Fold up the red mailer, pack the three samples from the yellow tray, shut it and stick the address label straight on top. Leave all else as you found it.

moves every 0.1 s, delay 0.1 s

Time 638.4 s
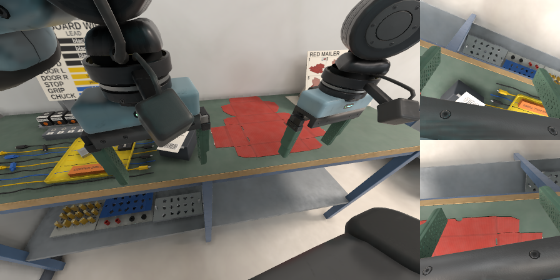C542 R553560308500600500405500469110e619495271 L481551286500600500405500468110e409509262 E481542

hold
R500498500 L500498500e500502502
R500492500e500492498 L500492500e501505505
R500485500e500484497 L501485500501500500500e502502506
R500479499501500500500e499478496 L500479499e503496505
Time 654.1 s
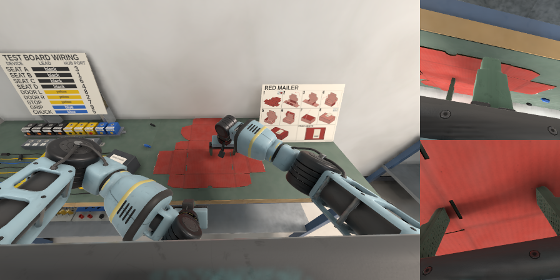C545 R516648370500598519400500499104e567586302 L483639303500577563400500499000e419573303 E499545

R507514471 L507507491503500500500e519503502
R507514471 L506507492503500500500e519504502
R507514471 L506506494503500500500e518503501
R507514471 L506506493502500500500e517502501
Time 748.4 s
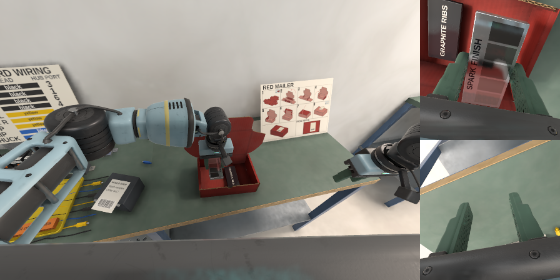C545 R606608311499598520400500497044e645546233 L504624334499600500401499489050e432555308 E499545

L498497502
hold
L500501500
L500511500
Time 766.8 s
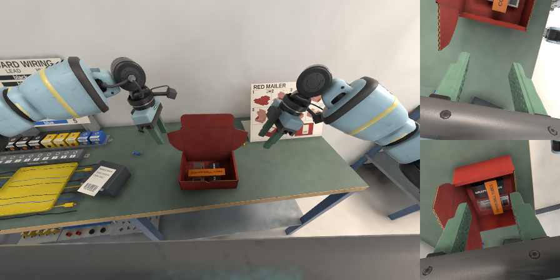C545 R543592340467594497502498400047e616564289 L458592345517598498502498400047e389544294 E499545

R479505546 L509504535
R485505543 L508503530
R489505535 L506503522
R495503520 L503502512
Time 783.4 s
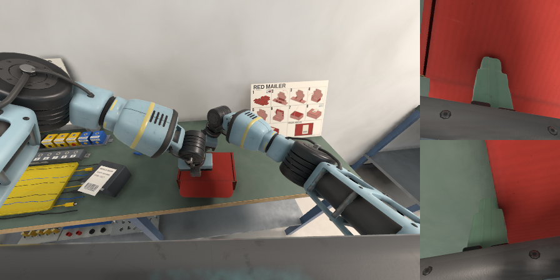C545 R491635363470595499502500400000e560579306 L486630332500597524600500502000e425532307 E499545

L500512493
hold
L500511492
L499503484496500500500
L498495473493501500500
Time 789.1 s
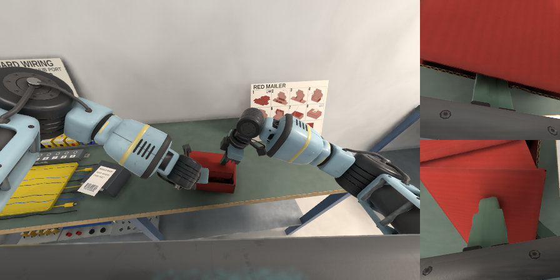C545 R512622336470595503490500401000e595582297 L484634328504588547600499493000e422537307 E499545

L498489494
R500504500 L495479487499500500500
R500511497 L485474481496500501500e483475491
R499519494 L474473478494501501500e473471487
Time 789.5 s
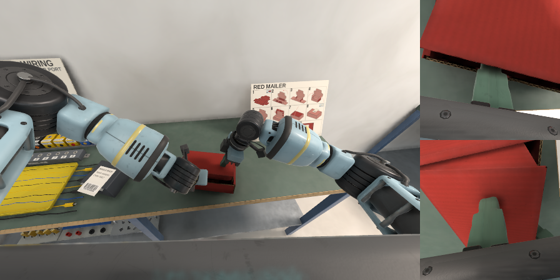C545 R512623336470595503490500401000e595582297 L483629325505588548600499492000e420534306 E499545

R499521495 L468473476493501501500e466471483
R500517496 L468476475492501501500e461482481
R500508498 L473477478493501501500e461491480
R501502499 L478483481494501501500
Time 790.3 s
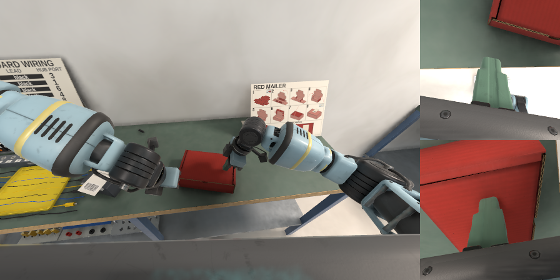C545 R516627336470595503490500401000e598584294 L465613311504594535599500490000e398521294 E499545

R519476507
R515481506
R508489504
hold
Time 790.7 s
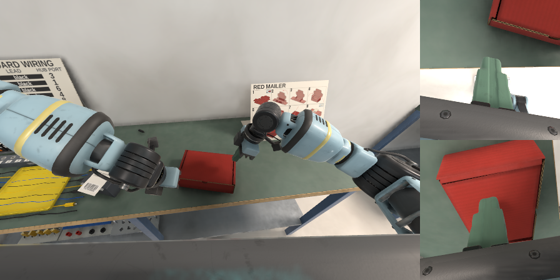C545 R524616339469595503490500401000e603578294 L465613311504594534599500490000e398521294 E499545

R500500500
hold
hold
L501501499499500500500
L501502499498499498500
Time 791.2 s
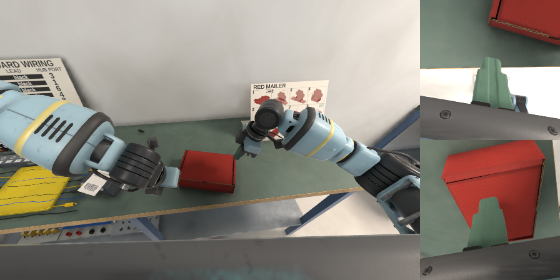C545 R524615339470595503490500401000e604578294 L465613311504594534600500490000e398521294 E499545

L501503499497498495500
R500500500 L502504498496498493500
L503506497495497491500
L503507496494496489500
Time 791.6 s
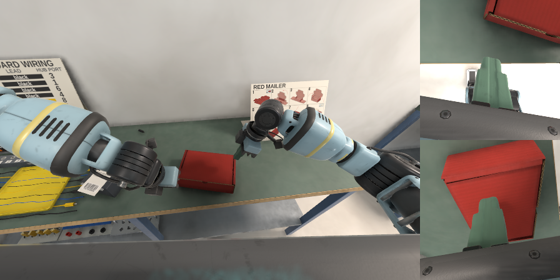C545 R524615339470595503490500401000e604578294 L466614310510595529599491493000e394523293 E499545

L503507497493495487500e476520490
L502506498492494486500e474523487
L501506499492493484500
L500505501493491482500
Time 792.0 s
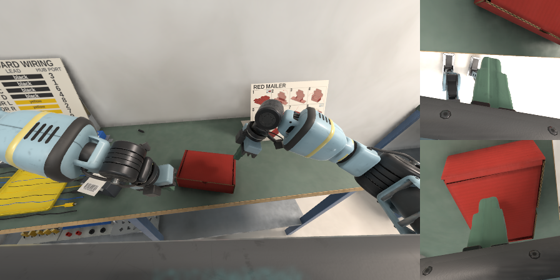C545 R525615339470595503490500401000e604578294 L467617308527594521596471503000e385532289 E499545

L498504502494490481500
L494502505495489480500e468527470
L489502507496487480500e468527465
L482502509497485480500e471524461
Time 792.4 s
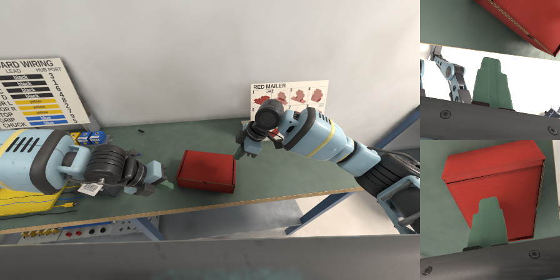C545 R524615339470595503490500401000e604578294 L465619310550584519582446522000e372542278 E499545

L477500512499484481500e473520457
L470501512500483482500e476518454
L463501512502482483500e479513452
L457501512503481486500e482509451
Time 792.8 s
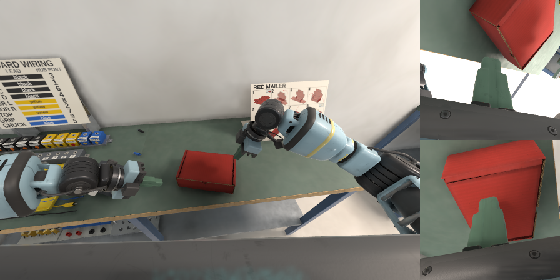C545 R524615339470595503490500401000e604578294 L454619315566568533555427540000e360551260 E499545

L451500510504480488500
L446499507506480490500
L443500503506480493500
L440499500507481495500
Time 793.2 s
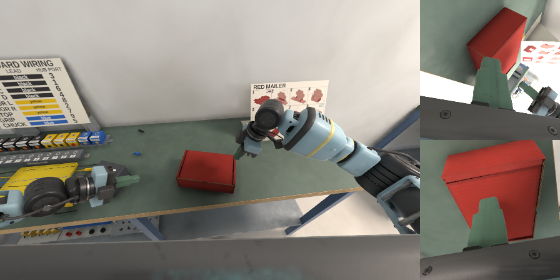C545 R525615339470595503490500401000e604578294 L432619319562553557529416547000e354554239 E499545

L440498497507482497500
L441496493506483499500
L444494491506484501500e503488465
L448494489506486502500e504486471
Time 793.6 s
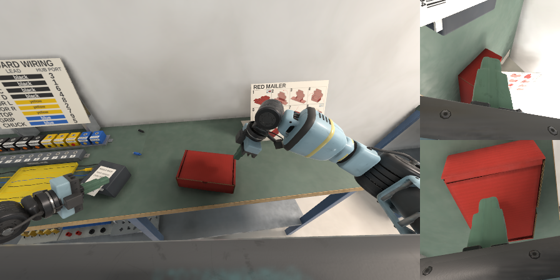C545 R525615339470595503490500401000e604578294 L406618316546545577513411544000e353550219 E499545

L453494488506488502500e504486474
L460493488505489502500e505488478
L467492490504491503500
L475496491503493503500
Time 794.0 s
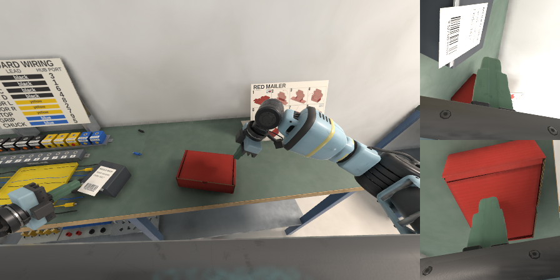C545 R524615339470595503490500401000e604577294 L386614311529539587509408538000e355544207 E499545

L482495494503495502500
L490498496
L496499498500499500500
hold
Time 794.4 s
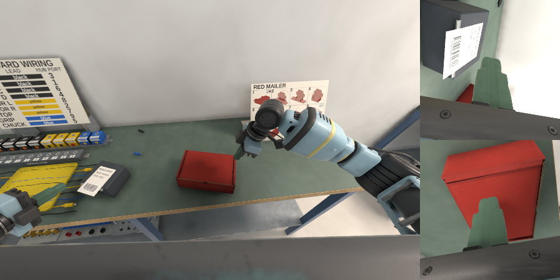C545 R525615339470595503490500401000e604578294 L380613308523537590509407536000e356542202 E499545

L500500500
hold
L501502500501500500534
L505514498505500499500
L509529496509501497500
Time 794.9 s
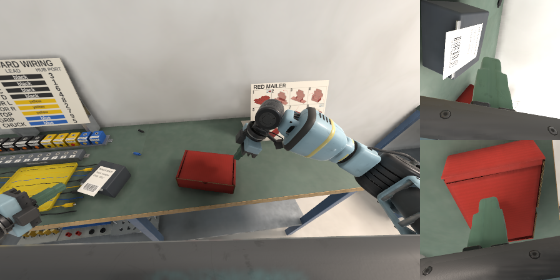C545 R525615339470595503490500401000e604578294 L380613308523537590509407536002e356542202 E499545

L511537495512501497500
L512536496512500497500
L510526504509500497500
L508513513506500498500
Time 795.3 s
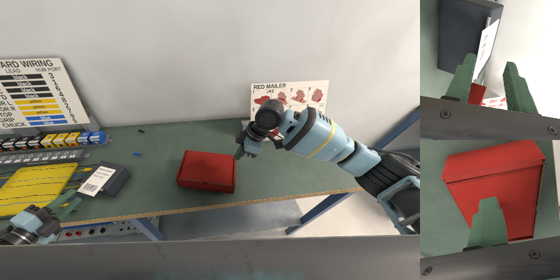C545 R525615339470595503490500401000e604578294 L384627306525521594505402520034e353550218 E499545

L507505518504500499500
L505502517
L503501511
hold
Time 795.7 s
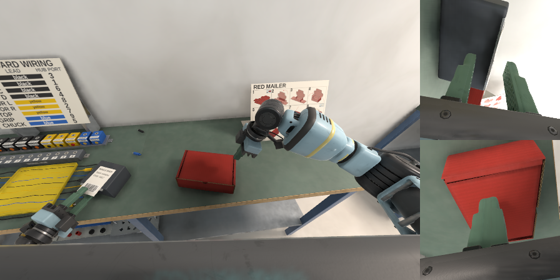C545 R524615339470595503490500401000e604578294 L387631313526514596504401514034e353556228 E499545

hold
hold
hold
R500499501499506500540 L500500500501500500466
R501498502498513499540 L500498500
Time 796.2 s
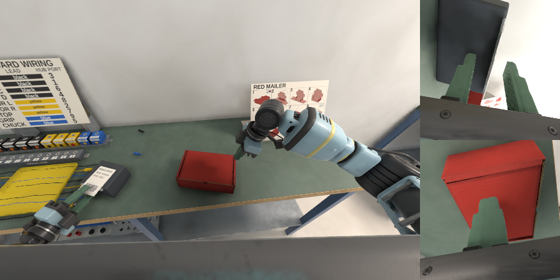C545 R524615339470595503490500401000e604578294 L388631314526514596504401514034e353556229 E499545

R501498502498517498540e499496501 L499488499500500500500
R501497502498518498540 L499476499
R501496502498518498540 L499469497498500500500
R501497502497518498540 L502466496498500501500
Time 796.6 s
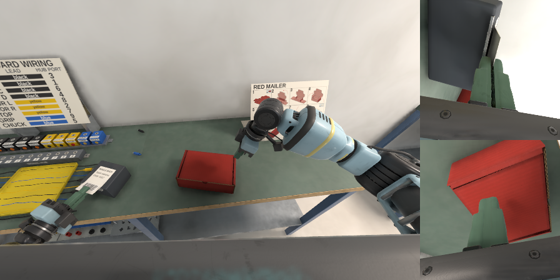C545 R525614340473596507467498406001e604577294 L388626314526514596504401514000e353554225 E499545

R501497502497518498500 L519473500497499501500
R502497502498518498500 L537482506497499501500
R502498503498518498500 L547491511498499500500
R501497503497518499500 L550497514498499500500
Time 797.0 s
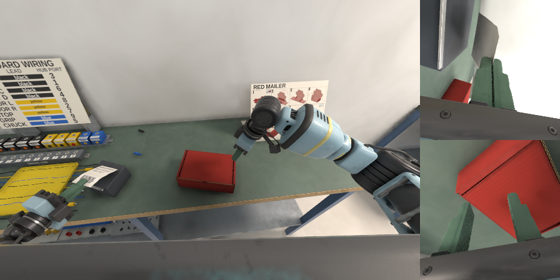C545 R526613341479597510442496418041e602577296 L395614314524519595505402518000e353549217 E499545

R501497502497518499500 L550499519498499500500
R501497502498518498500 L548499523498499501500
R501498502498518498500 L547499525498499501500
R501498502497518498500 L547499526498498500500
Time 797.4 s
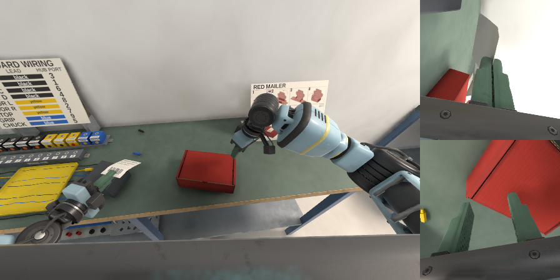C545 R526612342484598512422495438041e600577297 L417613323523521595505402521000e353557235 E499545

R502497501497518498500 L547499523
R501497501498518498500 L549499518498499501500e524518556
R501497501498518498500e494497504 L551499512498498501500e530517556
R502497501497518498500 L553498507498498500500e535519552
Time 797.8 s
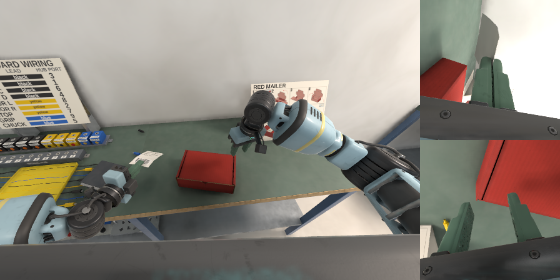C545 R527610342490599512408495462041e597577298 L438613332521524595505403524000e361566258 E499545

R502496502498518498500 L553498500498498500500e538520546
R501499501497518498500e496493505 L552500494e542522541
R500497501497518499500e498487506 L552499491498499500500e546522537
R501496501498517498500 L552499492498498500500e551522534
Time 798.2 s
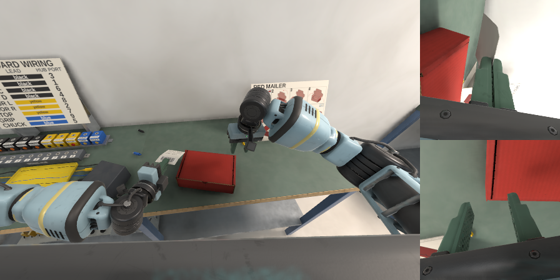C545 R527609343497599510401498489041e594574300 L461613333518527595505404526000e378574279 E499545

R501497500498515498500e497491504 L553499496498498501500e554520530
R501498500498513499500e499488503 L552498501498498501500e554516525
R501499501499508500500 L546499503e549512519
L538499504499499500500e539508513
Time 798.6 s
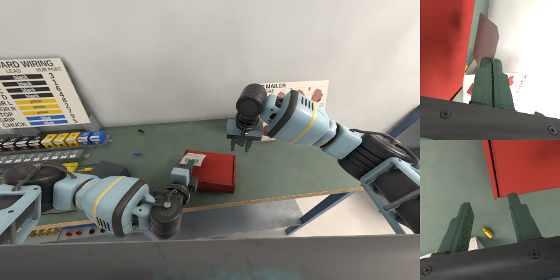C545 R527608343501600508401500511041e593570302 L481612331516530594505404529000e401583293 E499545

L521499503
hold
hold
hold
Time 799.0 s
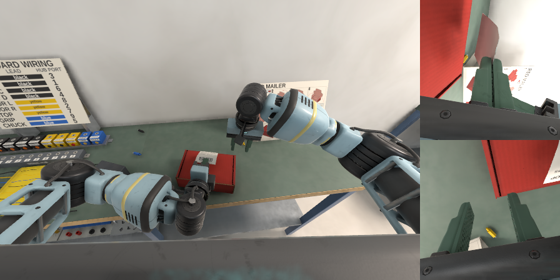C545 R527608343501600507401500515041e593569303 L494612333514531594505405530000e412585296 E499545

L501500500
R491502502 L501507501499499500500
R473506506 L502518503497498500500
R457509509500499500500 L501524503497498500500
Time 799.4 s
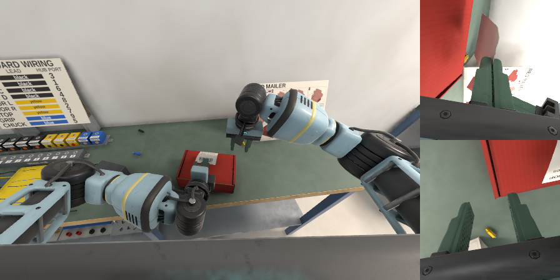C545 R526608344501600507401500515041e592569303 L494613333513531594505405531000e412586296 E499545

R451510511 L500522500498499500500
R453515510 L499518497
R458521509e459503505 L500516496e502505498
R471530506e471507501 L500512496
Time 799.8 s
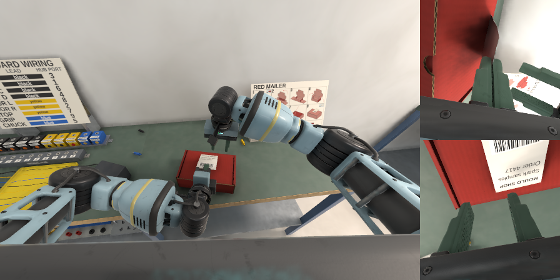C545 R507613348501600507401500514041e573571307 L495622333512534593504406534000e414591294 E499545

R487538503
R497536501
R501524500
R501513500 L500500500
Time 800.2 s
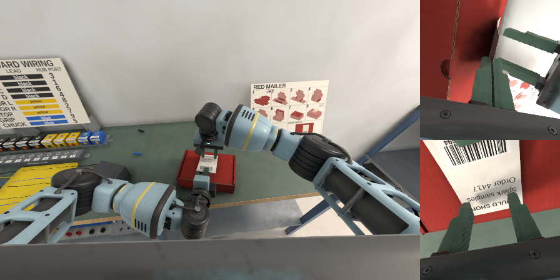C545 R499628349501600507401500514041e565576307 L495625332512534593504406534000e414591294 E499545

R500511500500499500500
R500509500
hold
hold
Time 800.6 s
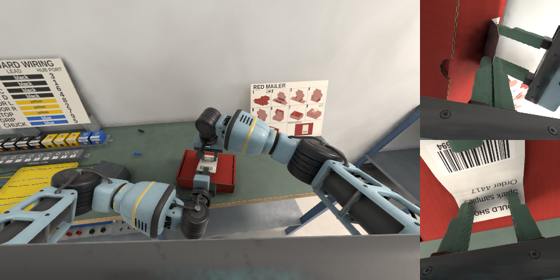C545 R499631350501600507401500513042e564578307 L495626333512534593504406534000e414591294 E499545

hold
hold
L500499501500500500516
hold
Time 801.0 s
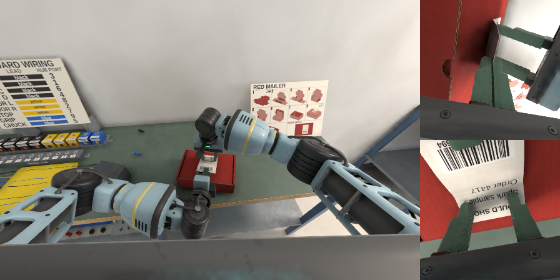C545 R499631350502600507401501513042e564577307 L495626332512534593504406534000e414591294 E499545

hold
hold
hold
hold
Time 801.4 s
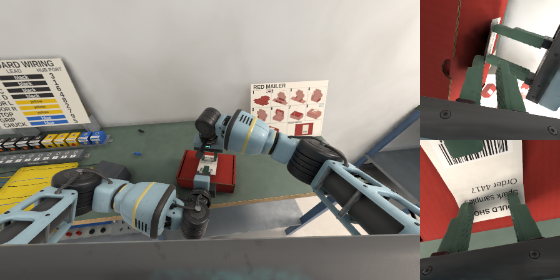C545 R499631350502600507401501513042e564577307 L495626332512534593505406534016e414591294 E499545

L499499495
L497499485
L491498479499500500500
L482496480498499500500
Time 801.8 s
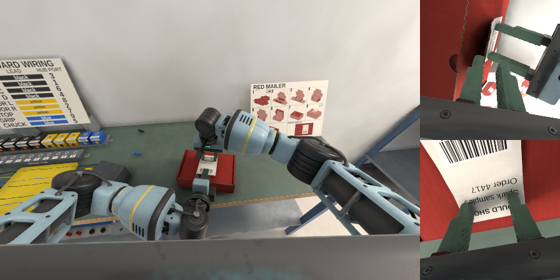C545 R499631350502600507401501513042e564577307 L494625328512535593505406534016e414592293 E499545

L471494484496499500500
L460493489493500501500e460484492
R500503497 L453491494492500501500e452475490
R499494493 L452490497491500501500
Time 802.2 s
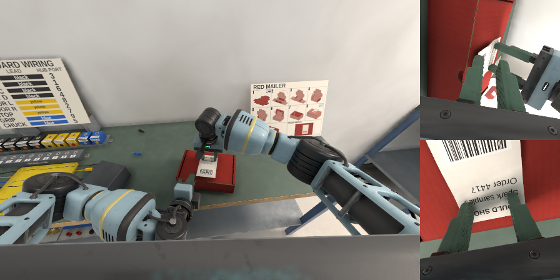C545 R499631350502600507401501513042e564577307 L480622321511542590505409542016e402590290 E499545

R498491484 L453490499490500501500
R497494477 L454488503489500502500
R497505478 L454489508488500502500e455459474
R499512489 L455489513488500502500e459458471
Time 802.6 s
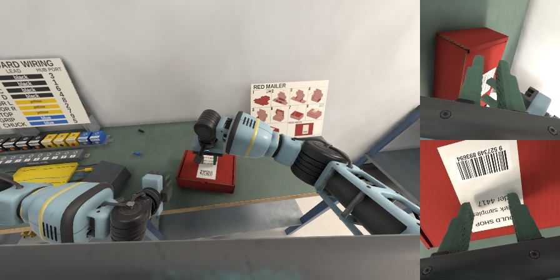C545 R498629342501600507401500513041e567578306 L459617321510556582507417555016e380577281 E499545

R500512497 L456488515487500502500e465461468
L456487515487500502500e471465466
R500501496 L459489513488500501500e477472469
R499494490 L465490511489500501500
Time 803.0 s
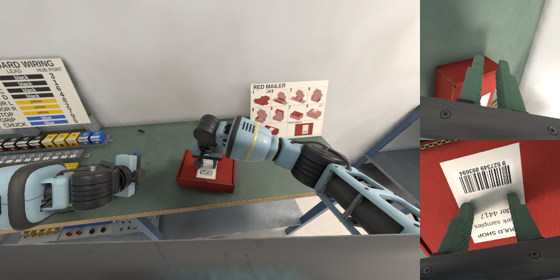C545 R497631341501600507401500513041e567580305 L440612327508570570509429570016e365560267 E499545

R498491483e505498501 L477493507492500501500
R497494478 L490495503
R497506480 L498500501
R498513489
